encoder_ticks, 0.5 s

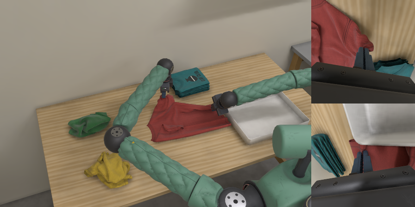R joints 102 37 -105 120 58 -75 0, 756 -58 23, 57 1 -82, -82 0 -58, 4. L joints 97 39 -90 89 92 -92 -58, 883 198 102, 7 0 -100, 95 -31 6, 2. Torso joints 464. Base. Camera -450 739 1389, 68 -25 -68, -35 -94 -1
3210,2466,849,3414,2706,1193,2046,4,3156,2493,1029,3060,3095,997,1387,2,464,0,0,2048

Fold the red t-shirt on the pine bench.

3210,2466,849,3412,2708,1194,2045,6,3179,2614,1026,3332,2996,1058,1687,1,463,0,0,2048
